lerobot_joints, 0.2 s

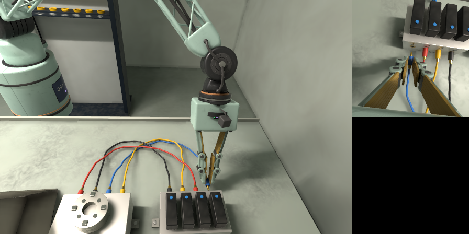R joints 30 55 78 -35 39 85, 834 -612 68, 0 -42 -91, -100 0 0, 14. Torso joints 159. Camera 683 -938 599, 8 75 -66, 100 -6 6
{"j1.pos": 30.3, "j2.pos": 55.0, "j3.pos": 78.0, "j4.pos": -34.8, "j5.pos": 39.4, "j6.pos": 85.3, "grip.pos": 8, "t1.pos": 159.5}

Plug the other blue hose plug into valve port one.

{"j1.pos": 30.6, "j2.pos": 55.2, "j3.pos": 77.4, "j4.pos": -34.5, "j5.pos": 39.6, "j6.pos": 84.7, "grip.pos": 0, "t1.pos": 159.5}
